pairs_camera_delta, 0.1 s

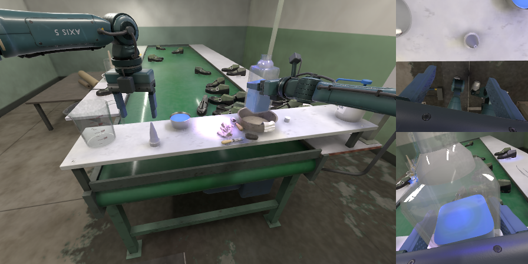R 238 -184 641, -30 -34 89, 95 -18 25, 82. L -173 -56 491, 0 83 56, 100 2 -4, 80. Camera 374, 0 -83 -56

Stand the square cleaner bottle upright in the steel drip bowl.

R: position x=+6 y=-2 z=-1 rotation rx=+0.2 ry=+0.1 rz=+0.0 grip=-6 | L: position x=+0 y=+0 z=-1
